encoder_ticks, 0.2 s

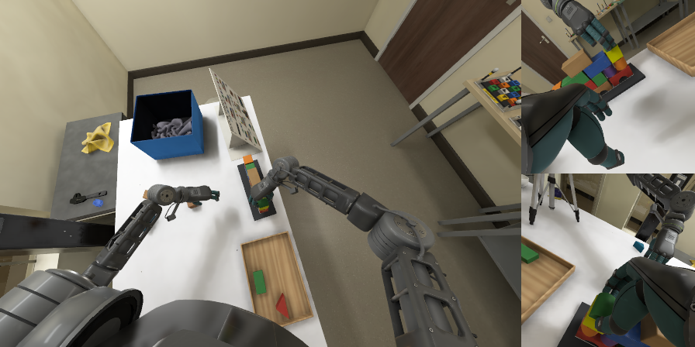R joints 59 12 -94 74 -77 67 109, 366 56 158, -16 -13 -98, -59 81 -1, 38, tips 15 19 124, 23 72 125, 6 72 125, -10 43 55. L joints -33 30 7 114 62 -58 -59, 307 297 114, 0 -2 -100, -60 80 -1, 62, tips 15 -8 125, 24 -85 126, 7 -85 126, -10 -40 66. Torso joints 505. Base. Head 17 69. Camera 213 17 903, 35 11 -93, 30 -95 0
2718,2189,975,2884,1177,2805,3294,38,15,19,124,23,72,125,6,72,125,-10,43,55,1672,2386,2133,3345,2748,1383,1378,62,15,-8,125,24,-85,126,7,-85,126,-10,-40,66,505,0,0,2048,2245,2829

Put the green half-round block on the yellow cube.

2719,2189,975,2885,1177,2805,3294,24,15,22,124,23,72,125,6,71,125,-10,42,56,1672,2386,2133,3345,2748,1383,1378,61,15,-8,125,24,-85,126,7,-85,126,-10,-40,66,505,0,0,2048,2245,2829
